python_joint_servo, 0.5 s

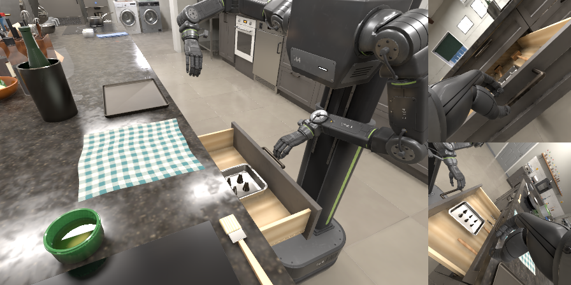R joints -36 101 29 115 127 -57 -76, 413 -294 1028, 17 0 -98, 0 100 0, 26, tips 13 20 104, 18 59 105, 3 59 105, -10 59 102, -23 61 92. L joints -23 19 -76 106 -77 -75 88, 158 -19 737, 36 0 -93, -93 5 -36, 28, tips 13 -19 104, 18 -60 105, 3 -61 105, -11 -60 102, -23 -61 91. Torso joints 749. Camera 692 565 1319, -32 -76 -57, -92 39 -1
right.servo_j([-0.622, 1.756, 0.511, 2.008, 2.225, -0.988, -1.318])
right.gripper.move(0.026)
right.move_thumb(0.013, 0.020, 0.104)
right.move_index(0.018, 0.059, 0.105)
right.move_middle(0.003, 0.059, 0.105)
right.move_ring(-0.010, 0.059, 0.102)
right.move_little(-0.023, 0.061, 0.092)
left.servo_j([-0.405, 0.326, -1.333, 1.854, -1.343, -1.307, 1.527])
left.gripper.move(0.028)
left.move_thumb(0.013, -0.019, 0.104)
left.move_index(0.018, -0.060, 0.105)
left.move_middle(0.003, -0.061, 0.105)
left.move_ring(-0.011, -0.060, 0.102)
left.move_little(-0.023, -0.061, 0.091)
torso.move(0.749)

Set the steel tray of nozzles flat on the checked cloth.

right.servo_j([-0.365, 1.565, 0.296, 2.186, 2.018, -1.029, -1.182])
right.move_index(0.018, 0.058, 0.105)
left.servo_j([-0.377, 0.489, -1.217, 2.086, -1.135, -1.086, 1.174])
left.gripper.move(0.027)
left.move_index(0.018, -0.059, 0.105)
left.move_middle(0.003, -0.059, 0.105)
